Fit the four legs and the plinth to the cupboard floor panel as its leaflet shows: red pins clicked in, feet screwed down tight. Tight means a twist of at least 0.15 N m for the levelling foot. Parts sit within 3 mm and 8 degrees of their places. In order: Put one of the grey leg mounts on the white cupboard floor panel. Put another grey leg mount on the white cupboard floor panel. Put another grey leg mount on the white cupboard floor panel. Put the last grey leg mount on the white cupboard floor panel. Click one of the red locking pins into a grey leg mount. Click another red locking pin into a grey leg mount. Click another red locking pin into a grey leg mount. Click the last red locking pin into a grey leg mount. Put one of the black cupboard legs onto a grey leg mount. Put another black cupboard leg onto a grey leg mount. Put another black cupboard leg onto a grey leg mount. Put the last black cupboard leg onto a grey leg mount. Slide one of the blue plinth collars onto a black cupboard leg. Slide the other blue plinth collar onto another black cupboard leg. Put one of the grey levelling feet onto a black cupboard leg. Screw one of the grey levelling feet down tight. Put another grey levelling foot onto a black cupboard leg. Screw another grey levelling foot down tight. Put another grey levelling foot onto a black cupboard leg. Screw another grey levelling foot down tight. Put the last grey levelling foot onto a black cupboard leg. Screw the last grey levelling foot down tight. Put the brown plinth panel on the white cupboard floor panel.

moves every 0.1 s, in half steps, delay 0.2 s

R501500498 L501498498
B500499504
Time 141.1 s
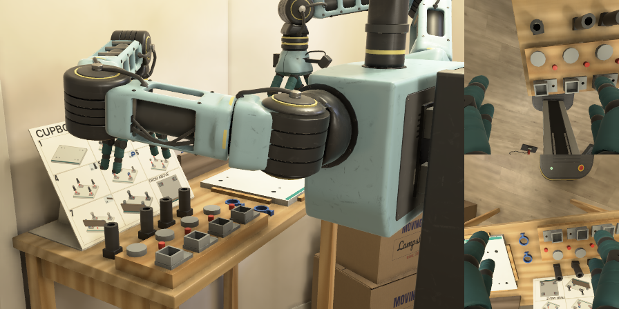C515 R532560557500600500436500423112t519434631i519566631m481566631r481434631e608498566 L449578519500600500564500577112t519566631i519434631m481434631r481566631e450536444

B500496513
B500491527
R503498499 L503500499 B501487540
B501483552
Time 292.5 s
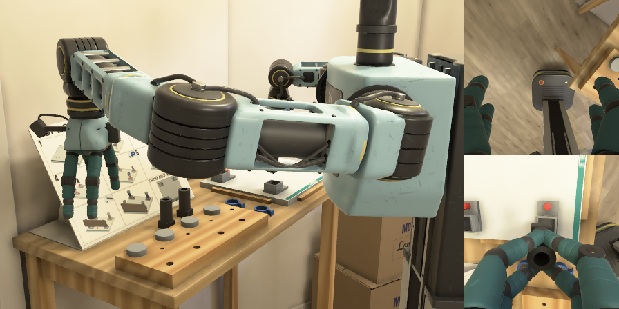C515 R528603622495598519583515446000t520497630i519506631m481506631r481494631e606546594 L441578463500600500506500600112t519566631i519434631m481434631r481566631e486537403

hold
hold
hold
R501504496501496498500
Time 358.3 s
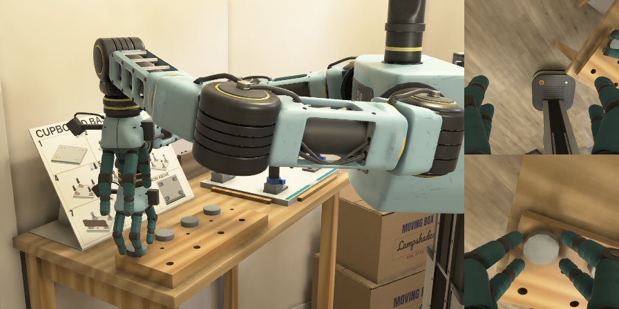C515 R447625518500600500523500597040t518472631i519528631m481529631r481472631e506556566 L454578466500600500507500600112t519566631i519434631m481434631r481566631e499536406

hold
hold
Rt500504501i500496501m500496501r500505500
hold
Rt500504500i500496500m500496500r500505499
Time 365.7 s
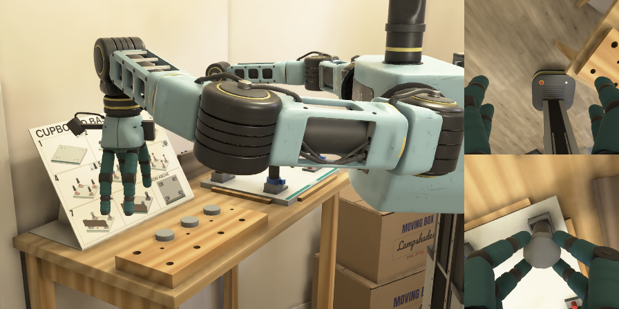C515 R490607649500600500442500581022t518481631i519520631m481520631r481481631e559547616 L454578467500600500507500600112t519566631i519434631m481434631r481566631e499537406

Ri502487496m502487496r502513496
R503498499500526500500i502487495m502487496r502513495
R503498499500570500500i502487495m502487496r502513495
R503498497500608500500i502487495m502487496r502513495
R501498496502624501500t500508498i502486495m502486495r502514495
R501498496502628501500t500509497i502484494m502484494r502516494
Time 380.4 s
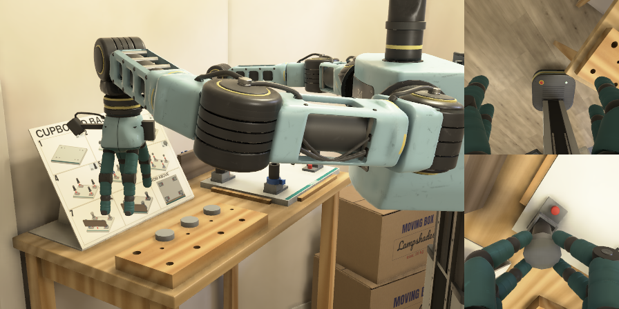C515 R490608649500600500600500493020t519483630i519519631m481521631r481481631e559548616 L454578467500600500507500600112t519566631i519434631m481434631r481566631e499536406

R503498499500626500500
R501498498500626500500
R501498496500626500500
R501498496498628499500
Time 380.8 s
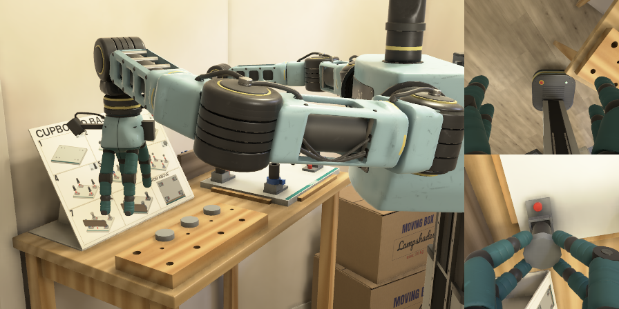C515 R490609650500600500566500425020t519483630i519519631m481521631r481481630e559547616 L454578467500600500507500600112t519566631i519434631m481434631r481566631e499536406

R503498497498628499500
R503498497500628500500
R503498497500626500500
R501498496500626500500
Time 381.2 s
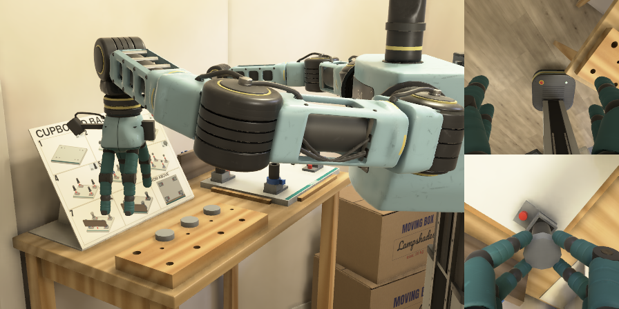C515 R490609650500600500494500400020t519483630i519519631m481521631r481481630e559548616 L454578467500600500507500600112t519566631i519434631m481434631r481566631e499536406

R501498496499628502500
R501498496500628500500
R503498497500620500500
R503498499498584499500
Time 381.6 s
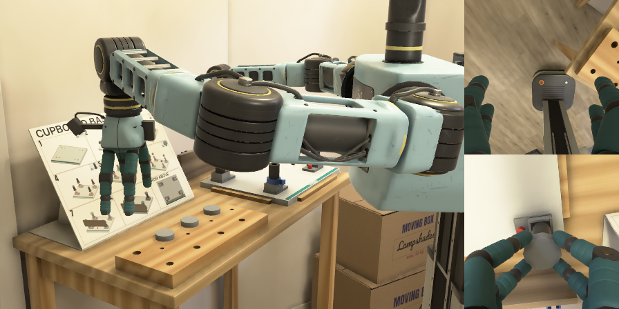C515 R490609649500600500426500433020t519483630i519519631m481521631r481481630e559548616 L454578467500600500507500600112t519566631i519434631m481434631r481566631e499536406

R501498498499542502500
hold
Rt500507498i500488496m500487496r500511496
R503498497
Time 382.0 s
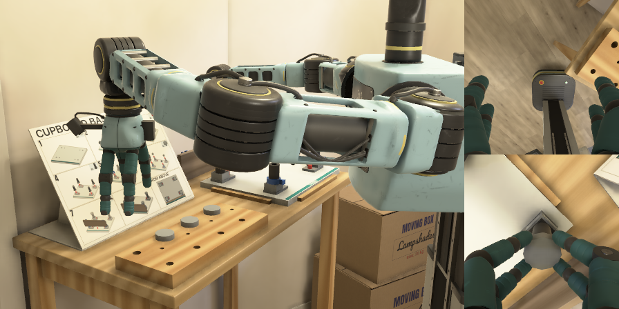C515 R490609650500600500401500483020t519483630i519519631m481521631r481481630e559548616 L454578467500600500507500600112t519566631i519434631m481434631r481566631e499536406

hold
hold
R501498496500498500500t499506499i500491497m500490497r500509497
R501498496500496500500t500502499i500497499m500497499r500503499
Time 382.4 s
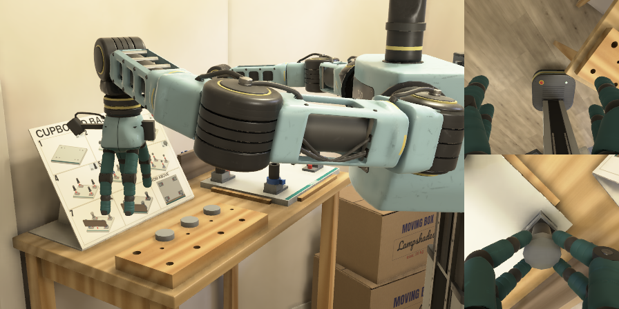C515 R490609650500600500401500484021t519482630i519519631m481521631r481480630e559548616 L454578467500600500507500600112t519566631i519434631m481434631r481566631e499536406

R501498498500492500500t500499500i500501500m500501500r500499500
R501498498500480500500t500497500i500503500m500503500r500497500
R503498499500442500500t500495500i500505500m500505500r500495500
R503498497500402500500t500492500i500507500m500507500r500493500
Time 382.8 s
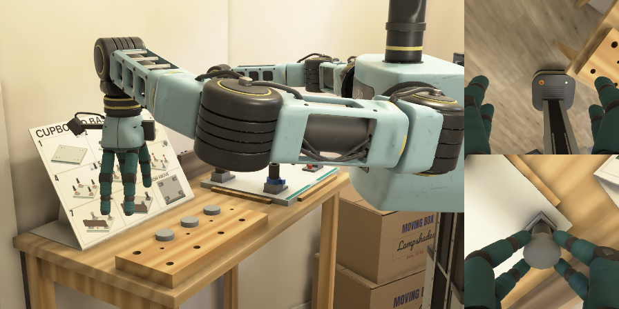C515 R490609650500600500402500480024t519481631i519521631m481522631r481479631e559548616 L454578467500600500507500600112t519566631i519434631m481434631r481566631e499536406

R503498497500374500500t500493500i500505500m500505500
R503498497500366500500t500496500m500501500r500498500
R503498499500364500500
R501498498500362500500e496494500
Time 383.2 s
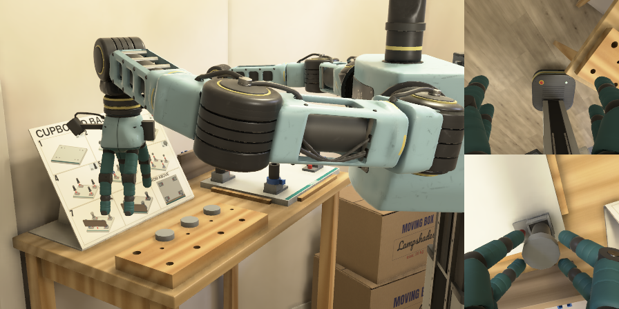C515 R490609649500600500429500429037t519473631i519527631m481528631r481473631e559548616 L454578467500600500507500600112t519566631i519434631m481434631r481566631e499536406

R501498498500362500500
R501496496502362501500
R503498497502362501500
R503498497502362501500
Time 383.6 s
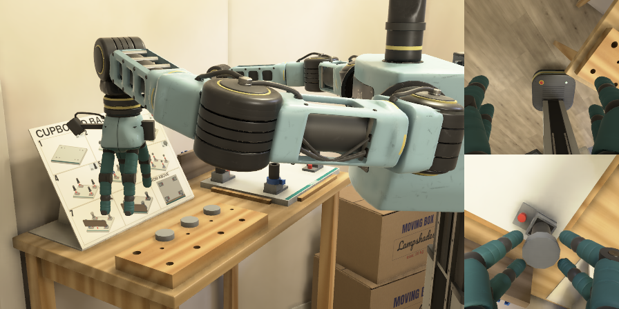C515 R490609650500600500506500400038t519473631i519527631m481527631r481473631e559548616 L454578467500600500507500600112t519566631i519434631m481434631r481566631e499536406

R503498499500362500500
R501498498500364500500
R501498498500364500500
R501498496502362501500
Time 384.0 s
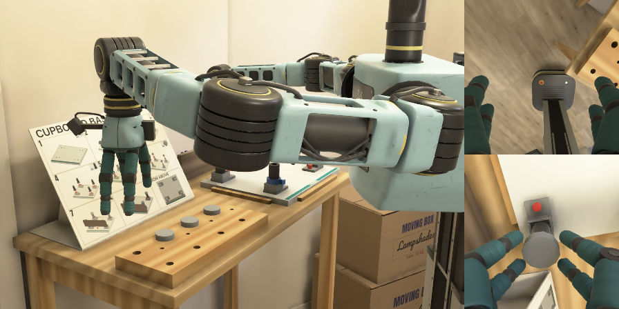C515 R490609650500600500579500438038t519473631i519527631m481527631r481473631e559548616 L454578467500600500507500600112t519566631i519434631m481434631r481566631e499536406

R503496497502362501500
R503496497500362500500
R503498499500362500500
R503500499500362500500
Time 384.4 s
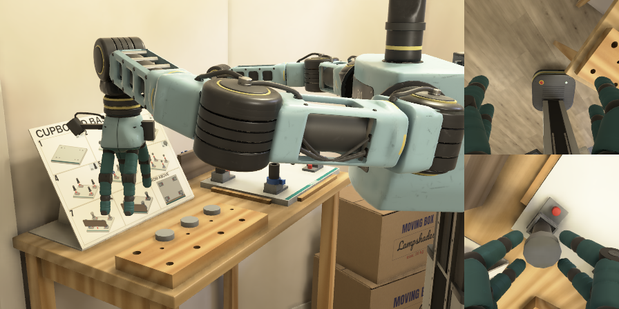C515 R490609649500600500598500518038t519473631i519527631m481527631r481473631e559548616 L454578467500600500507500600112t519566631i519434631m481434631r481566631e499536406

R501498498500362500500
R501498496500364500500
R501496496499364502500
R503498497499370502500
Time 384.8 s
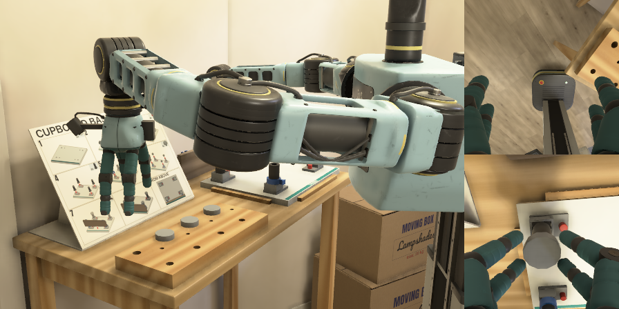C515 R490609650500600500552500585038t519473631i519527631m481527631r481473631e559548616 L454578467500600500507500600112t519566631i519434631m481434631r481566631e499536406

R503498499500408500500
hold
hold
hold
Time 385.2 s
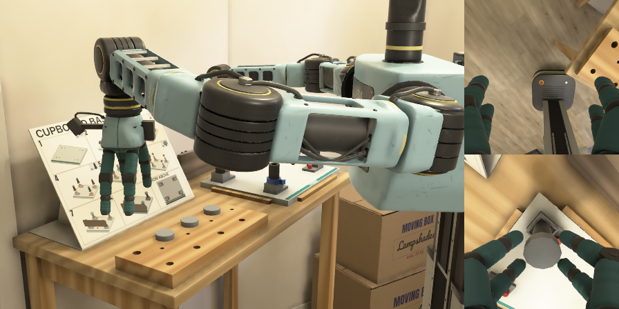C515 R490609650500600500485500599038t519473631i519527631m481527631r481473631e559548616 L454578467500600500507500600112t519566631i519434631m481434631r481566631e499536406

hold
Rt500504500i500496500m500495500r500504500
hold
R503498497500506500500t500504500i500496500
R503498497500516500500t500504500i500496500m500495500r500504500
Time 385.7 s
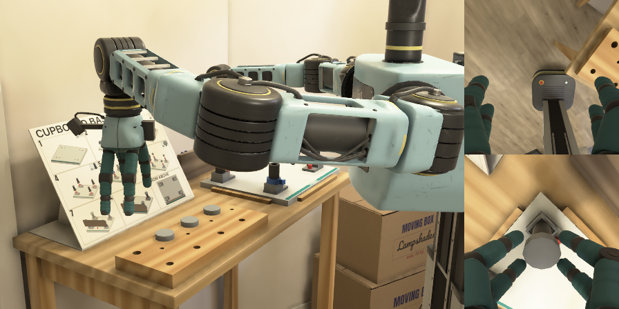C515 R490609650500600500483500599035t519474631i519526631m481525631r481474631e559548616 L454578467500600500507500600112t519566631i519434631m481434631r481566631e499536406

R503498497500552500500t500504500i500496500r500504500
R501498496500592500500t500504500i500496500m500495500
R501498496500620500500t499500500i500500501m500499500r500499500e497494501
R501498496502630501500t499505498i500492497m500491497r500507498
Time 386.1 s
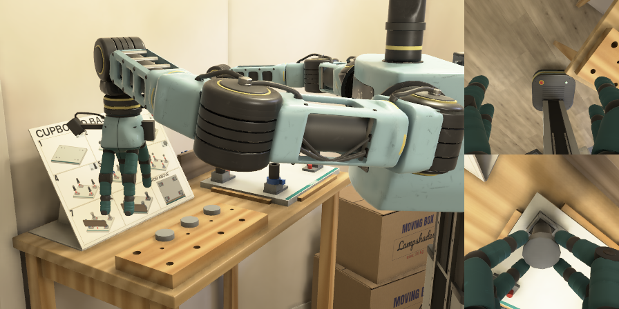C515 R490609650500600500502500600027t519479631i519522631m481521631r481478631e559548616 L454578467500600500507500600112t519566631i519434631m481434631r481566631e499536406

R503498499502634501500t500510497i500483494m500482494r500516495
R503498499500634500500t500515494i500477490m500476490r500522491
R503498499500634500500t500514495i500479492m500478491
R501498496500632500500
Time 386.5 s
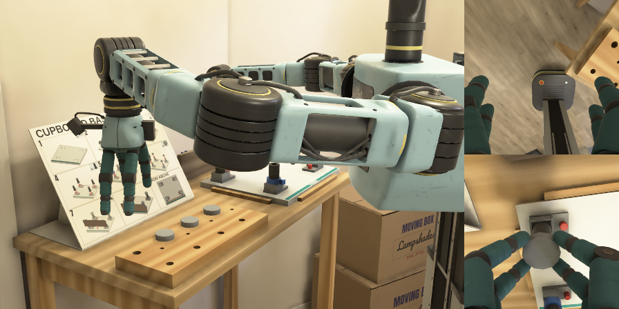C515 R490609649500600500572500569023t519480630i519519630m481519631r481480630e559548616 L454578467500600500507500600112t519566631i519434631m481434631r481566631e499536406

R501498496500632500500r500520492
R503498497500634500500
R503498497500634500500
R503498497500634500500
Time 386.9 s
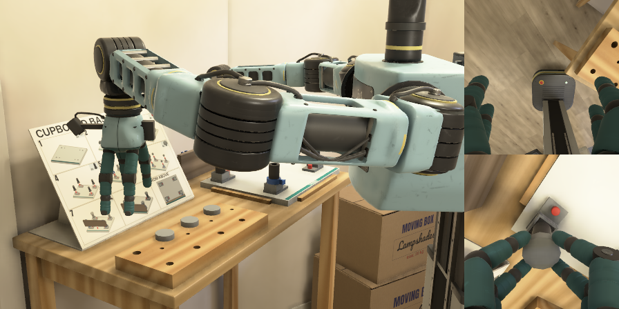C515 R490609650500600500600500495022t519481630i519519630m481519631r481480630e559548616 L454578467500600500507500600112t519566631i519434631m481434631r481566631e499536406

R501498496500632500500
R501498498500632500500
R501498498500632500500
R503498497500634500500
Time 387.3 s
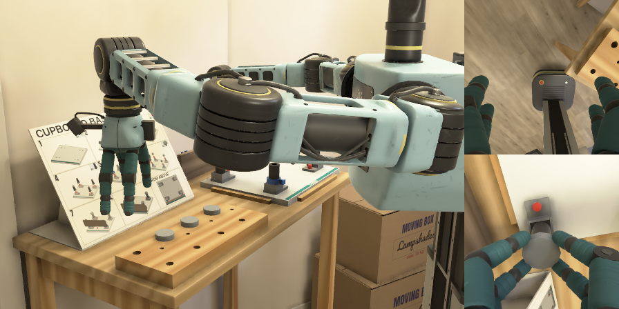C515 R490609649500600500564500423022t519481630i519519630m481519631r481480630e559548616 L454578467500600500507500600112t519566631i519434631m481434631r481566631e499536406

R503498497500634500500
R503498497500628500500
R503498497498602499500
R501496496498572499500
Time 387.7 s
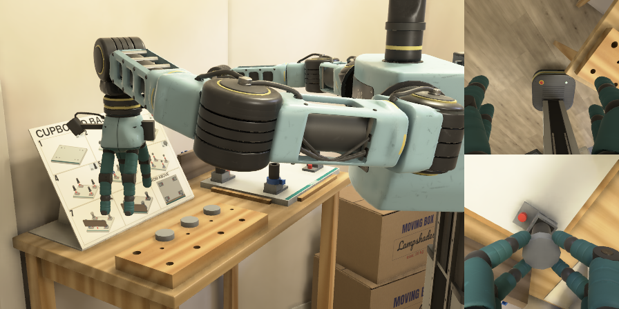C515 R490609650500600501488501401022t519481630i519519630m481519631r481480630e559548616 L454578467500600500507500600112t519566631i519434631m481434631r481566631e499536406

R501496496500552500500
R501496496500542500500
R503498497500542500500
R503498497499540502500
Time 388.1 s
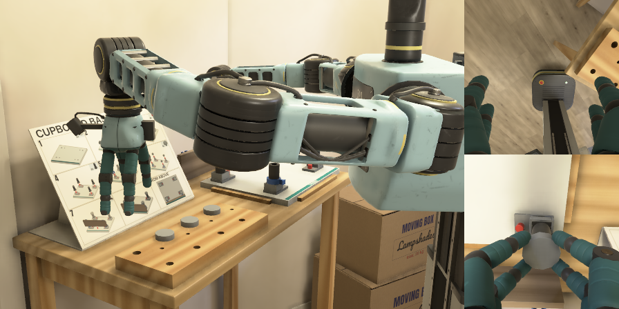C515 R490609650500600500445500416022t519481630i519519630m481519631r481480630e559548616 L454578467500600500507500600112t519566631i519434631m481434631r481566631e499536406

R503498497499542502500
R501498496500540500500
R501498498500542500500e493494502
R501498496500542500500
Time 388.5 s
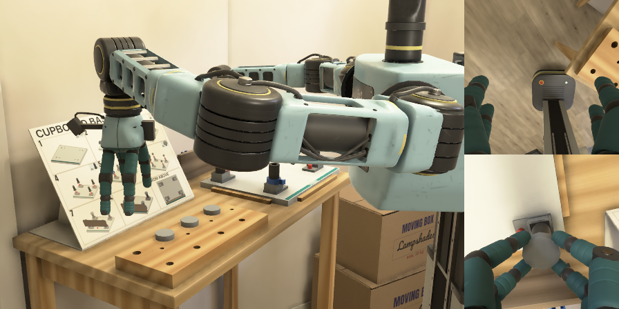C515 R490609650500600500426500433022t519481630i519519630m481519631r481480630e559548616 L454578467500600500507500600112t519566631i519434631m481434631r481566631e499536406

R503496497499542502500
R503496497500540500500
R503496497500540500500
R501496496500542500500
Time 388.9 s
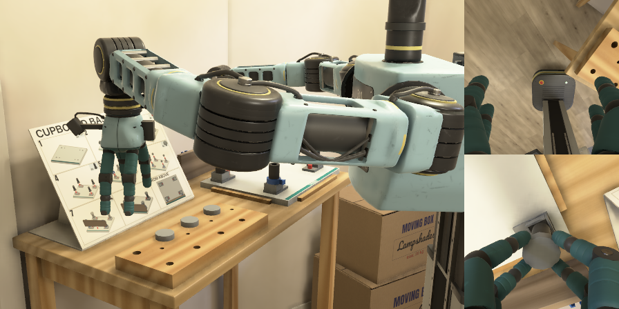C515 R490609650500600500411500454022t519481630i519519630m481519631r481481630e559547616 L454578467500600500507500600112t519566631i519434631m481434631r481566631e499536406

R501496496499542502500
R503496497499540502500
R503496497500532500500
R503496497500524500500
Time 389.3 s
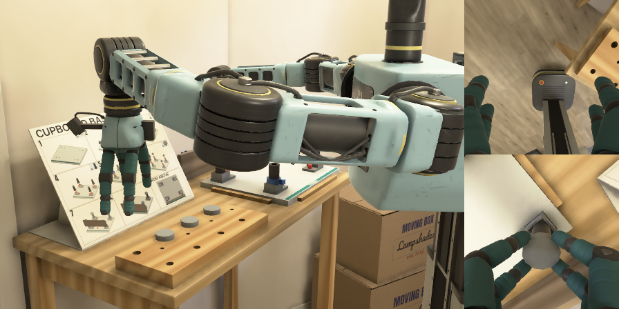C515 R490609650500600500403500477022t519481630i519519630m481519631r481481630e559548616 L454578467500600500507500600112t519566631i519434631m481434631r481566631e499536406

R501496498500518500500
R501496498499516502500
R501496496499516502500
R503498497500516500500
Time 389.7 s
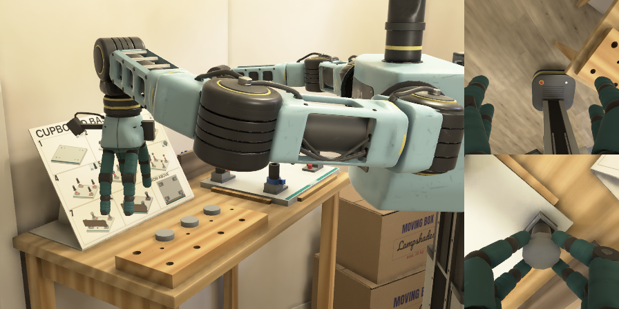C515 R490609650500600501400500491022t519481630i519519630m481519631r481481630e559548616 L454578467500600500507500600112t519566631i519434631m481434631r481566631e499536406

R503498497500498500500
Rt500512496m500478490
hold
hold
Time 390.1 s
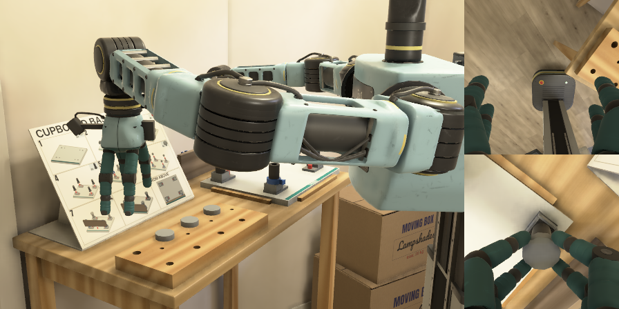C515 R490609650500600500400500494021t519481630i519518630m481519631r481480630e559548616 L454578467500600500507500600112t519566631i519434631m481434631r481566631e499536406

hold
R501496498t500508497i500486495m500484494r500514495
R501494498t500502500i500496499m500495499r500504499
Rt500499500i500501500m500501500r500499500
Rt500497500i500503500m500503500r500497500
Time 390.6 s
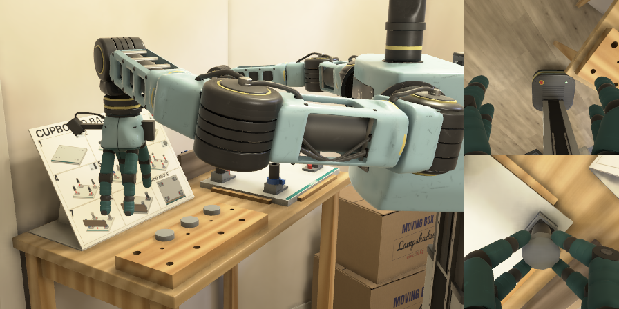C515 R490609650500600500400500492022t520481630i519519630m481519631r481480630e559548616 L454578467500600500507500600112t519566631i519434631m481434631r481566631e499536406

R503492497t500495500i500506500m500506500r500495500
R503488497t499493500i500508500m500508500r500493500
R502470494500498500500m500506500r500494501
R500450489500490500500t499497501i500504500r500497501
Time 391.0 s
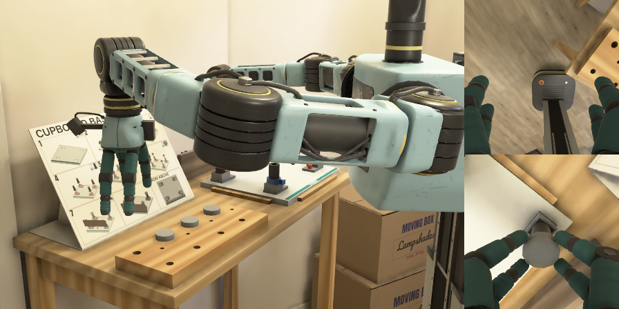C515 R490609650500600500400500493030t520476630i519523631m481523631r481476630e559548616 L454578467500600500507500600112t519566631i519434631m481434631r481566631e499536406

R493438463500470500500
R484438430500448500500
R475456394500428500500
R468476372501416498500
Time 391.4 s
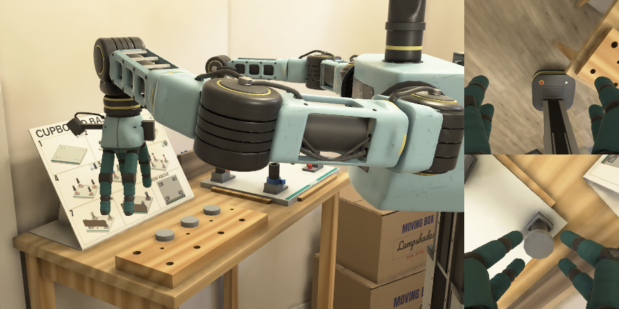C515 R489601646499600500402499482040t519472631i519528631m481528631r481472631e560546616 L454578467500600500507500600112t519566631i519434631m481434631r481566631e499536406

R464496360500410500500
R462506354498410499500
R463512353498410499500
R464514351498408499500
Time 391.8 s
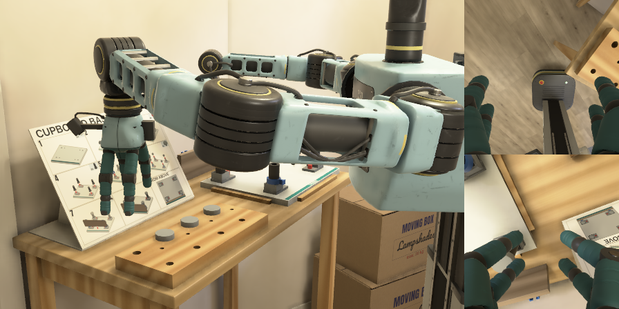C515 R483597625499600501422500437040t519472631i519528631m481528631r481472631e560546616 L454578467500600500507500600112t519566631i519434631m481434631r481566631e499536406

R465514351498408499500
R465514351498408499500e433508480
R465514353498410499500
R464512355500410500500
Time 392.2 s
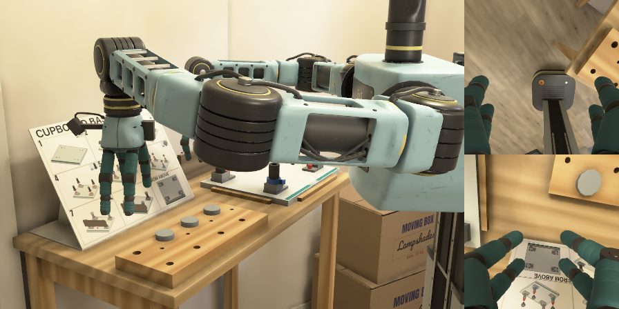C515 R476599599499600501467500406040t519472631i519528631m481528631r481472631e553548615 L454578467500600500507500600112t519566631i519434631m481434631r481566631e499536406

R464512355500410500500
R464512355500410500500
R464516355498410499500
R465518358498410499500
